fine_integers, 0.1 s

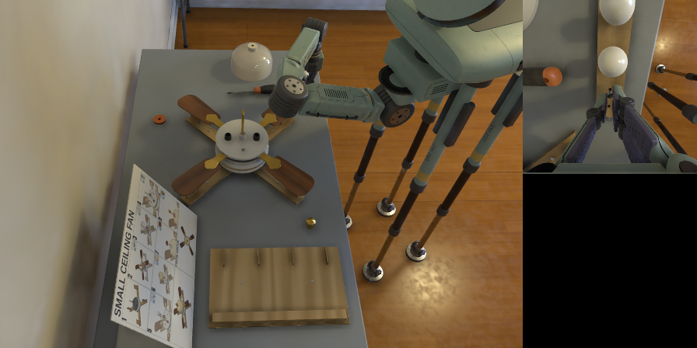R 341 -332 836, 0 0 -100, -96 28 0, 8. Base. Camera 1072 823 2042, -27 -54 -79, -92 39 5
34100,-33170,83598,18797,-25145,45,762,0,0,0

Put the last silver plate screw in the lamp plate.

34082,-33115,85128,18798,-25145,26,0,-3,4,0
